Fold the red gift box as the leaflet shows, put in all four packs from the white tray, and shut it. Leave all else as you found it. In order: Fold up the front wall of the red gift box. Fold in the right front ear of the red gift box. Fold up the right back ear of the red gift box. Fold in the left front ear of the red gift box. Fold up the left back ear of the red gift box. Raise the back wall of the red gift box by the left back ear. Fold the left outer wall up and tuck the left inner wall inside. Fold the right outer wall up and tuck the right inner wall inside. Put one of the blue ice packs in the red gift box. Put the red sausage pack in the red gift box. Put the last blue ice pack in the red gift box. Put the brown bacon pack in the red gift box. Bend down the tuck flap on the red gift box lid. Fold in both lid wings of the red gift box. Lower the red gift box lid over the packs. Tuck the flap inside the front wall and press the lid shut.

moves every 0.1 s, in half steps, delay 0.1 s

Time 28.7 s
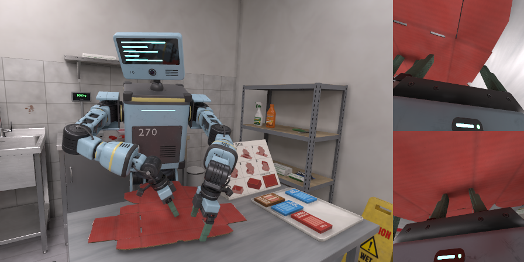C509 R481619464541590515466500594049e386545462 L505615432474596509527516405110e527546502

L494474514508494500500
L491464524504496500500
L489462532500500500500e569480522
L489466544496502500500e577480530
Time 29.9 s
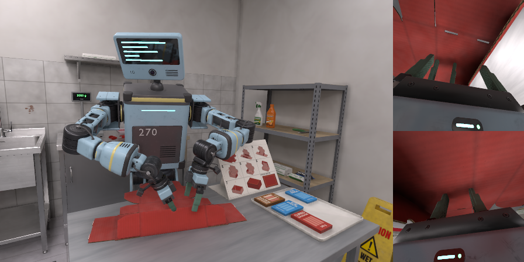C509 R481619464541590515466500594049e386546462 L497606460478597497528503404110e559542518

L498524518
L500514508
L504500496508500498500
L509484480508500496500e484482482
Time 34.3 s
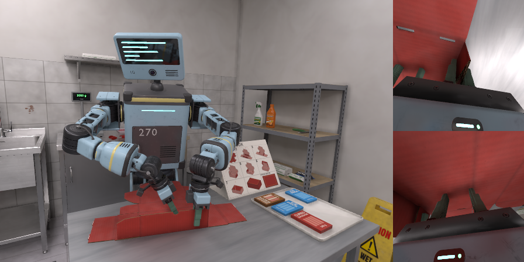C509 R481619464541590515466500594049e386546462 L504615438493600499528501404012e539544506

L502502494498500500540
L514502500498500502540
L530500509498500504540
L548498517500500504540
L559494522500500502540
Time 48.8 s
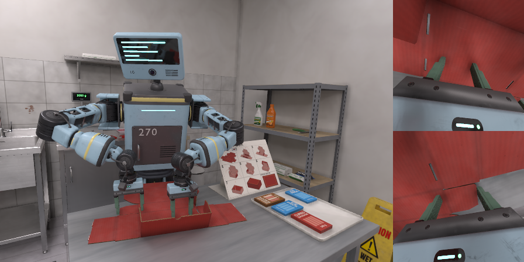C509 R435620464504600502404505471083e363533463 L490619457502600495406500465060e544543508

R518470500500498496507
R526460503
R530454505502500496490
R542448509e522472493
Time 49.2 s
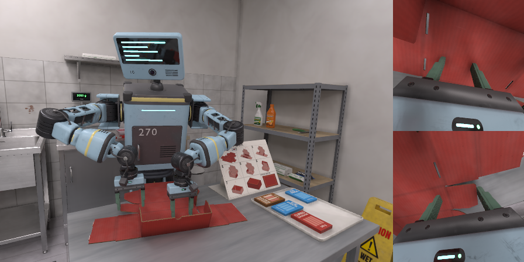C509 R437615465504600501404504471084e363530463 L490619457502600495406501465060e544543508

R552452511500498494460
R554462513502498488460
R558476515507500480466
R562504518509500476500
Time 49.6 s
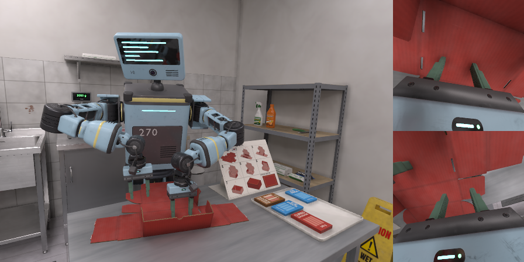C509 R446605467508600502405508471045e368526461 L490619457502600495406500465059e544543508

R564530518509500476500
R550548513504500482500
R530554507502500492500
R512552502502500496500e514526502
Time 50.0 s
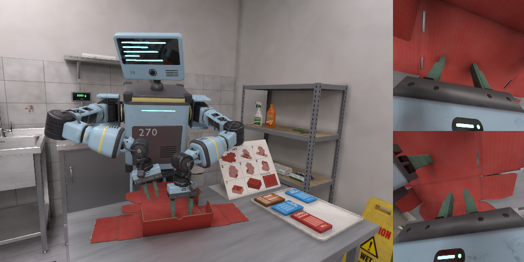C509 R458609471523597507407525472025e372533461 L490619457502600495406500465059e544543508

R502540498
R498522498
R498506498
R496488496498500502500
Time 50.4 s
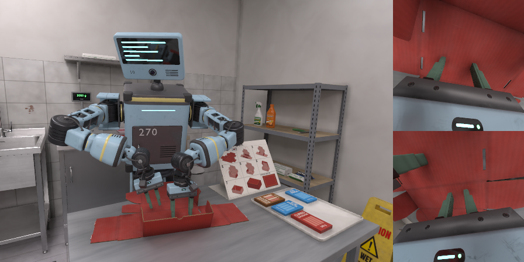C509 R460617472525596508408526472025e374537461 L490619457502600495406500465059e544543508

R490472494498500504500
R478458491498500508500
R464452487498500514500
R452454483495500520500
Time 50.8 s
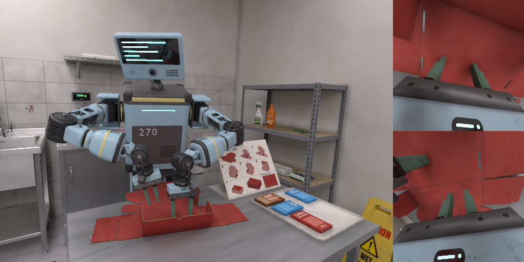C509 R457612471522597507407523471025e372534461 L490619457502600495406500465059e544543508

R446462483493500520500
R452476485496500516500
R462488487494500510500
R476504495478502503500e492486502
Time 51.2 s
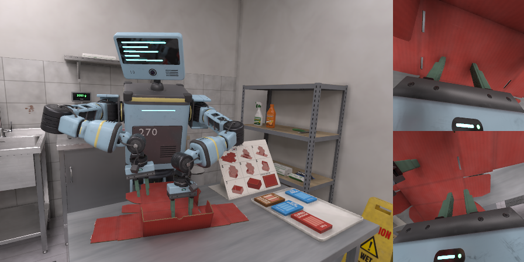C509 R447603468510599503405510471025e368526461 L490619457502600495406500465059e544543508

R488516506460502495500e500494500
R496522514448502489500
R494522514446502489500
R494518514444502489500
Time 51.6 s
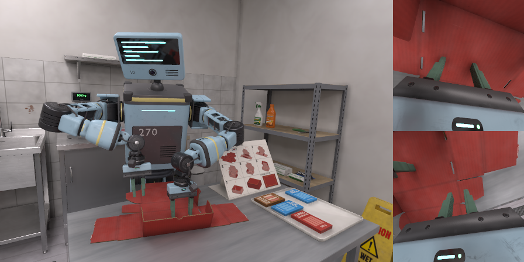C509 R443606469511597477405504470025e367525461 L490619457502600495406500465059e544543508

R496516514444502487500
R498514514446502487500
R498512514452500489500
R500506508470500493500
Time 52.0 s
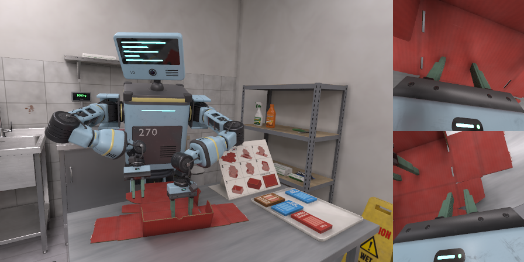C509 R442609472519579441404501471025e375536461 L490619457502600495406500465059e544543508

R500502502488500496500
hold
hold
R490502488520500507513 L500524504
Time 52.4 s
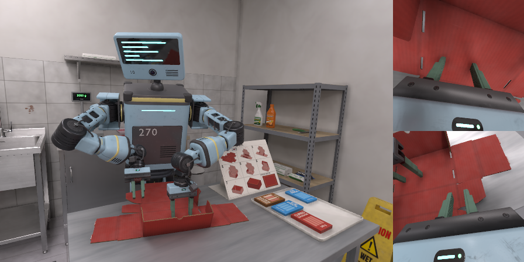C509 R441610474522569431404501471025e379541461 L490619457502600495406500465059e544543508

R481500477542500511538
R477498471556500513500e406450508 L500526504
R477498471564498514500e401478519
R479504471566498514527e425494520 L500528504
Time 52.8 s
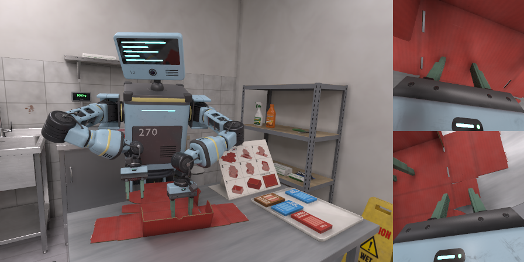C509 R438610470516586451404501471054e367533462 L490619457502600495406500465059e544543508

R487518474568498516500e468496509 L500530504
R497530478564498514500e504502498 L500532504
R502534486540498507500
R500536492
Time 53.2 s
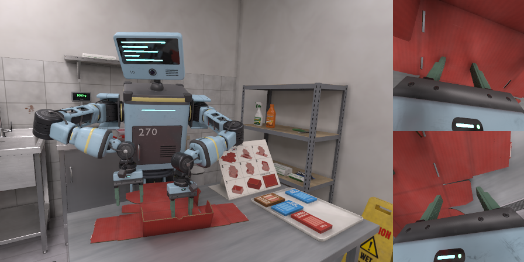C509 R435613465507600496404505471081e358533464 L490619457502600495406500465059e544543508

R498534496
R500530498
R500518498
R500508498
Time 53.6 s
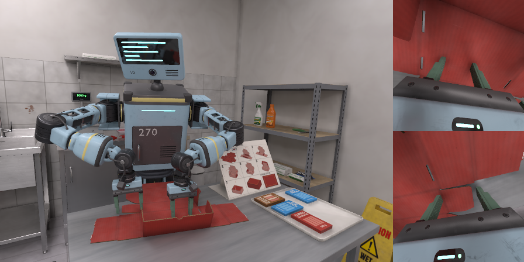C509 R435620464506600502404506471081e360536464 L490619457502600495406500465059e544543508

hold
hold
R506498500502500492500
R512492500504500486500
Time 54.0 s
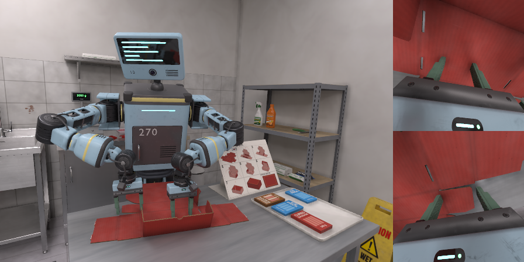C509 R435620464506600502404506471081e360537464 L490619457502600495406500465059e544543508

R514492500
R514494500502500494500
R512492500504500488500
R510486500507500478500
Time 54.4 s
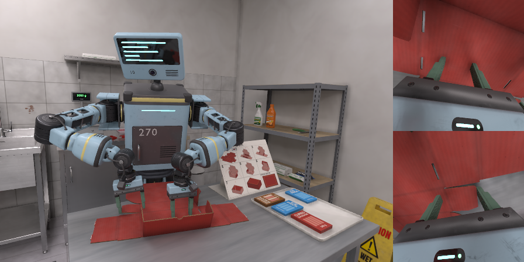C509 R437618465513599504405513472082e359537465 L490619457502600495406500465059e544543508

R510476500509500474500
R512468502509500474500
R518464504507500480500
R522464505504500488494
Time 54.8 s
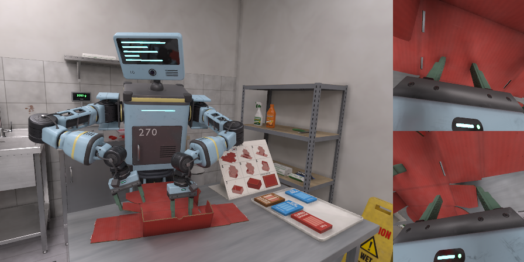C509 R438613465529595509409530473082e350537468 L490619457502600495406500465059e544543508

R528462505500500500500e518478488
R534464507496500510472
R538470509493500520500
R540480509493500526460
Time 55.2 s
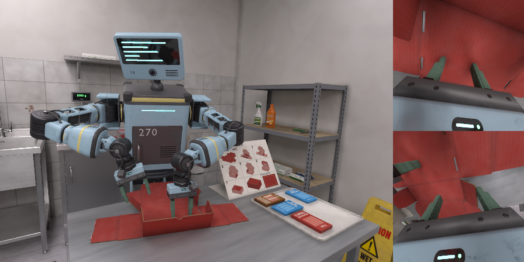C509 R444605467526596508408527473076e354533466 L490619457502600495406500465059e544543508

R548494511496500516460
R554506513500500502471
R556522513504500490500
R556536513504500486500
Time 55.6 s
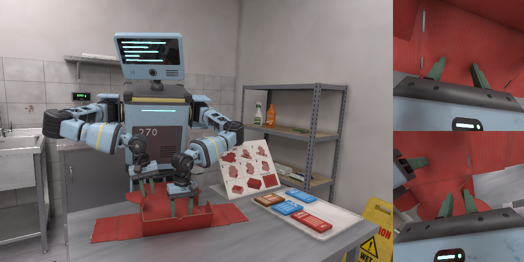C509 R455604470518598506406519472025e369531461 L490619457502600495406500465059e544543508

R540548509502500488500e524532501
R522552505
R508548500
R500538498
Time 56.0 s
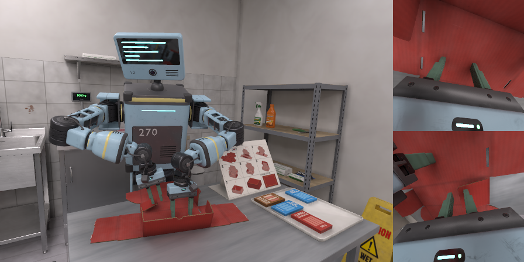C509 R462614472525597507407526473025e374538461 L490619457502600495406500465059e544543508

R498522496
R498506496
R494490494500500502500
R488474492500500504500
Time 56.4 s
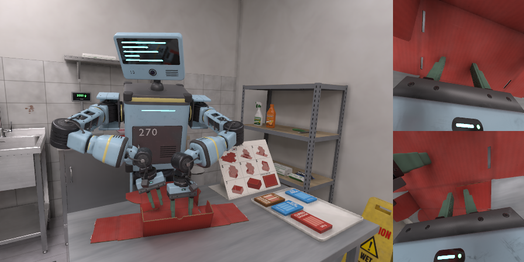C509 R462617472525597507407526473025e375540462 L490619457502600495406500465059e544543508

R478458489498500508500
R466452487496500514500
R454454483496500518500
R446464481495500520500
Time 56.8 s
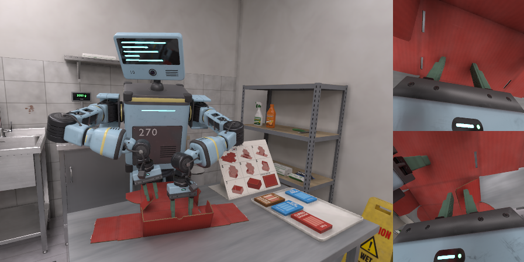C509 R456608470518598505406518472025e372535461 L490619457502600495406500465059e544543508

R452476483496500516500e484466502
R462488487494500512500
R476504497478500503500
R488518508460502495500
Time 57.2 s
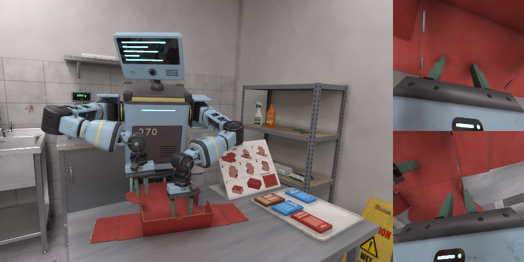C509 R446603467507600499404507472025e368528461 L490619457502600495406500465059e544543508

R494522512450502489500
R496522512446502489500
R496520512446502489500
R496516514446502489500
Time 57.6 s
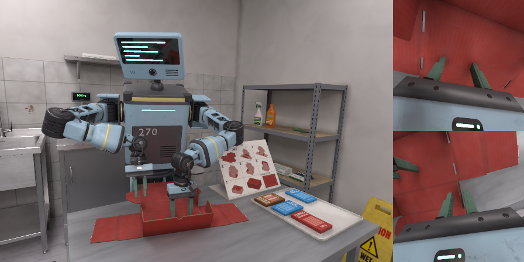C509 R444607471514592463404503471025e369530461 L490619457502600495406500465059e544543508

R496514514446502489500
R498512512450500489500
R500506506470500491500
R500502500
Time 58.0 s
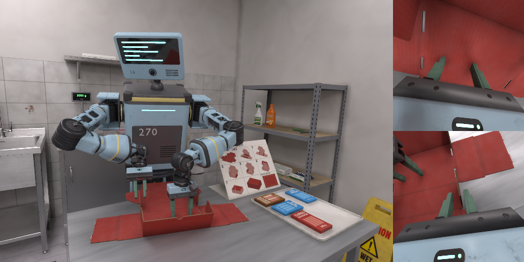C509 R443610474520571433404500471025e379541462 L490619457502600495406500465059e544543508

R500502496498500500500
hold
hold
R502502498502500500475
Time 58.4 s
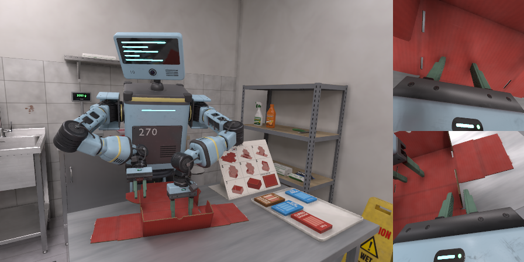C509 R443610474521569431404500471025e380543462 L490619457502600495406500465059e544543508

hold
hold
R502502496500500500500
hold
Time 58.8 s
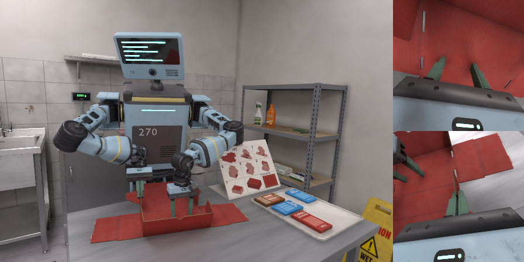C509 R443610474520570431404500472003e380543462 L490619457502600495406500465059e544543508

hold
R502500496502500500500
R504496490514500504500
R504490484528500509500
R507486480536500509500
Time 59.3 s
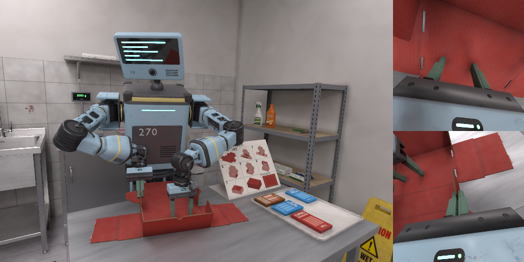C509 R443609474519573434404499471003e379542462 L490619457502600495406500465059e544543508

R507486478538500509500
R507486476536500511500
R509488474536500511500
R509488472536502511500
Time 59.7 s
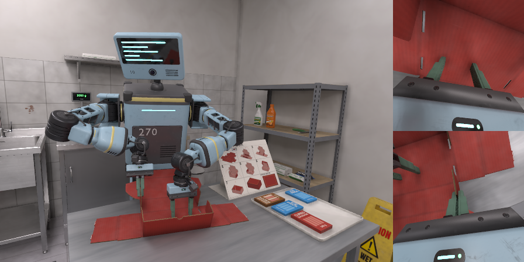C509 R444607471513589457404500471003e373532461 L490619457502600495406500465059e544543508

R509490472536502509500
R509492472536502509500
R511492470536500509500
R511494470536500511500
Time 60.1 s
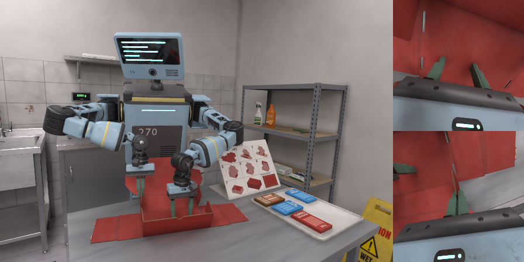C509 R445604467505599483404500471003e371528461 L490619457502600495406500465059e544543508

R511496470536500509500
R511498470536502509500
R511500470536502509500
R511502472536500509500e542514497
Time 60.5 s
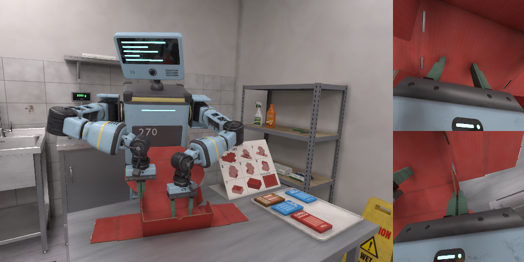C509 R447604462496599512404500471003e375529460 L490619457502600495406500465059e544543508

R513504472536500509500 L500528504
R511508472534502511500 L502510504500498502500
R511512472536502511500 L502486502500498502495
R511516474536502511500 L502450500500496502500
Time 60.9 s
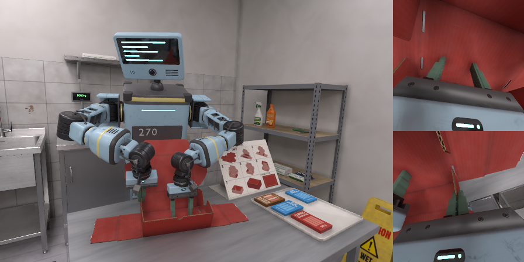C509 R448604457488592538404500471003e385533460 L490619457502600495406500465059e544543508

R509518478536500511500 L502416494500494500495
R506520482530500509500 L502410496500492500500
R504522484526500507500 L502416496500490500505
R504518492514500504500 L510434488502474502500e508462498
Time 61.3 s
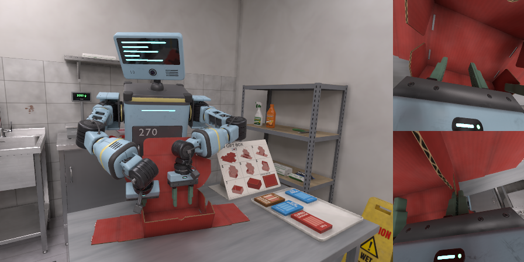C509 R450606452482578561404500471003e401541463 L490604457502600495408500461051e547536508

R502514498 L518454482502452502512e506472500
L529468477502430502500e506484502
R500512502500502500500 L533474475502418504511e506490504
L541488479502414504500e512498508
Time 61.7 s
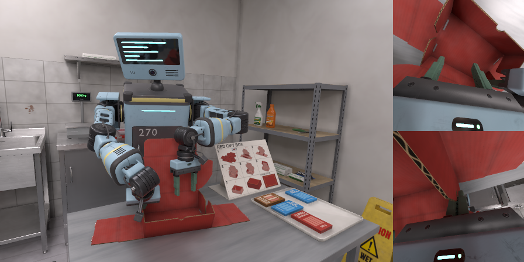C509 R451607451480573565404500471003e408544465 L494592453502600496426499433065e548529508

L546494483500412504514e518500512
L554506495502410502500e526504517
L560514504502412502511e533508523
L556518509502422502500e533512525
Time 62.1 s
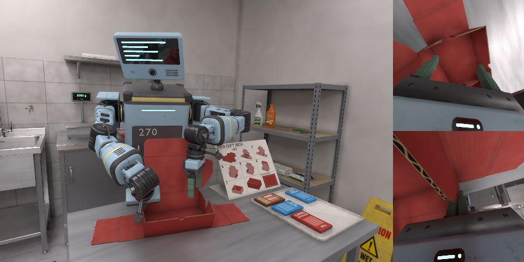C509 R451608450480573566404500471003e409544466 L505591450501600497490498401097e554530512

L548514507500436502500e527508523
L528510505500462502500
L510506502500486500500
hold
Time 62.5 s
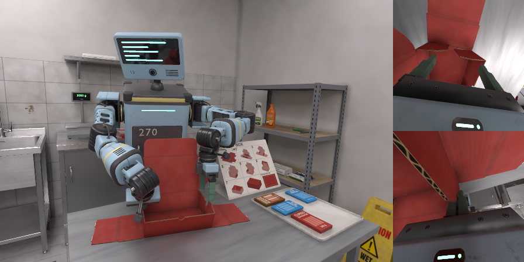C509 R451608450481573566404500471002e409544466 L514593452500600497528497404100e558531515

hold
hold
hold
L500500502
hold
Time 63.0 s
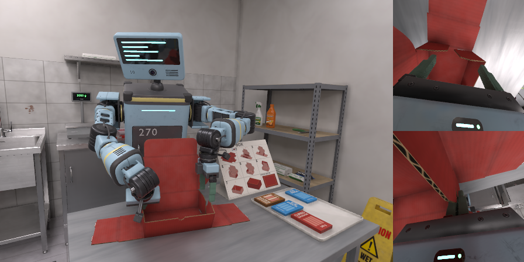C509 R451608450481573566404500471002e409544466 L513593452501600497528497404100e558531515

L500500502
hold
L500500500
hold
L500506500
L502522498
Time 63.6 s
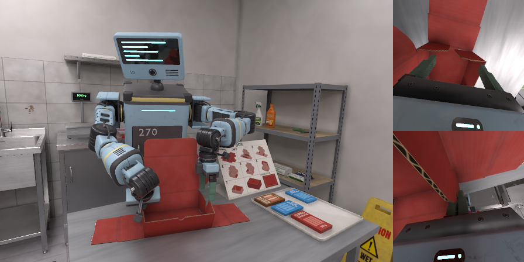C509 R451608450481573566404500471002e409544466 L513593452501600497528497404100e558531515

L504534498502498500492
L502530500
L500520504500500500486
L496512510
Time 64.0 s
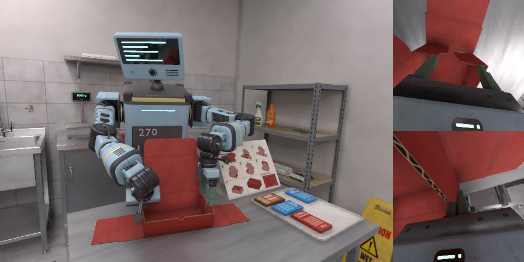C509 R451608450481573566404500471002e409544466 L514598452501600498529498404092e557533515

R500508502 L496512516500500500486
R500506502 L496514516
R500504500500500500500 L498514512500500500495
R500500498 L500520510
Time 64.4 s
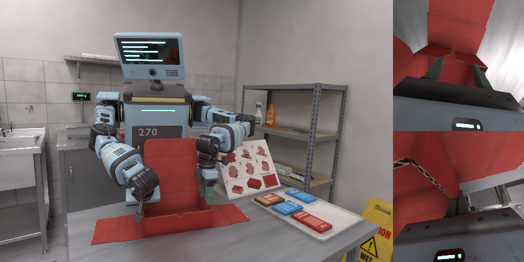C509 R451608451481573566404500471002e409544466 L513600454501600497529497404065e558534516

R500500496 L500522506
hold
hold
L502518500
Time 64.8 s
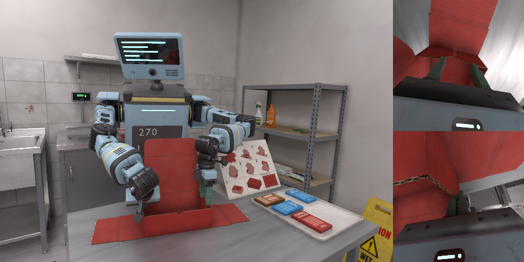C509 R450608450481573566404500472002e409544466 L513601456501600496529496404059e559535517

hold
R502496496498500500521 L502518500504500502500
R502486494494498498500
R502474490486498496515
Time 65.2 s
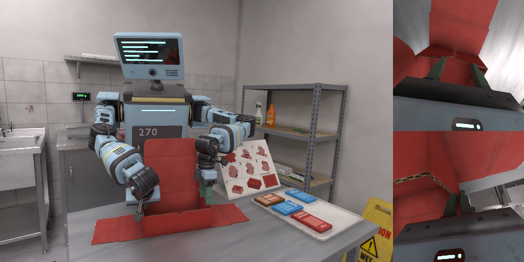C509 R451607450481574565404500471018e409544466 L512601456501600497529497404059e559535517

R500464486474500493500e439448474
R489460478464500489494
R459470467458502489500
R431484458456502489492
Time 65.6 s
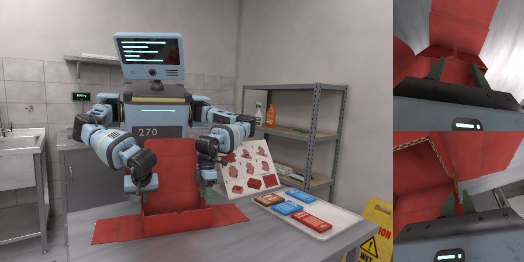C509 R449600447485587547404500470019e397535461 L512601456501600497529497404059e559535517

R409504456460502491500e376464499
R397520455464502493495e380476511
R393528455466504495500e385488519
R393530453466504495495e391494527
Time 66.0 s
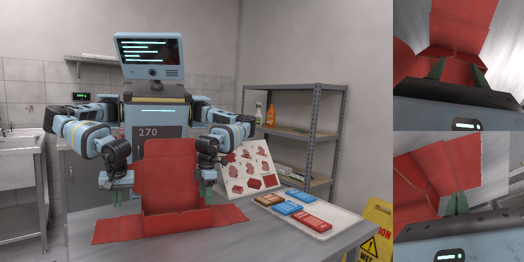C509 R429601438492598520404497473005e371527461 L512601456501600497529497404060e559535517

R401546459470502495500e407508530
R421558464476502495500e431516526
R455568479486500498500
R484566492
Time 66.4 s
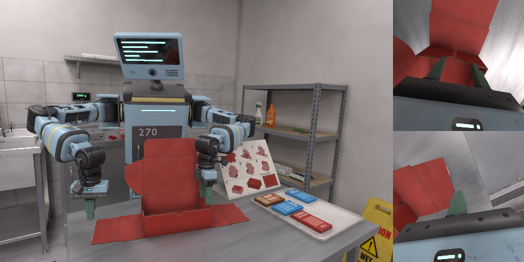C509 R409611430495600500403495476000e351528467 L512601456501600497529497404059e559535517

R500552496
R502538498
R502518498
hold
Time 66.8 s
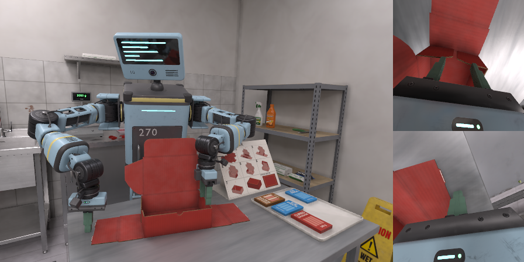C509 R409621430495600499403495475000e351533467 L512601456501600497529497404059e559535517

hold
R502508498
R502510498
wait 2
R508506500
R516502502
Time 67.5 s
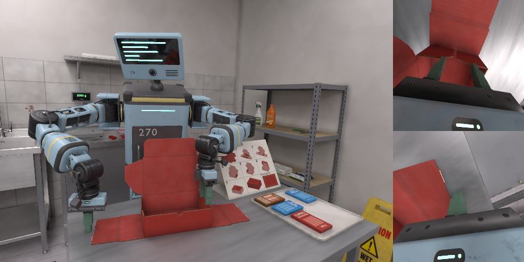C509 R409621430495600499403495475000e351534467 L512601456501600497529497404059e559535516

R524500505
R522498503
R514488500
R512474500502500500500
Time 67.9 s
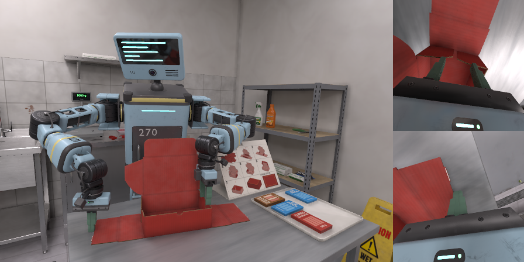C509 R411621431495600499403494475000e353534466 L512601456501600497529497404059e559535516

R514468500514502502500
R514470500526502507500
R514474500534502507500
R514478502538502507500e554500483
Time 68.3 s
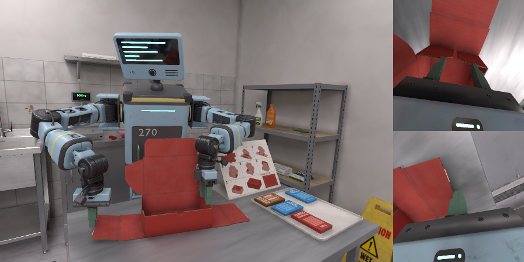C509 R412615431491599508403493476000e356532465 L513601456501600497529497404059e559535516

R514478502540502507500e560504486
R516478502538500505500e562510488
R516478504538498501500
R516478504534498497500
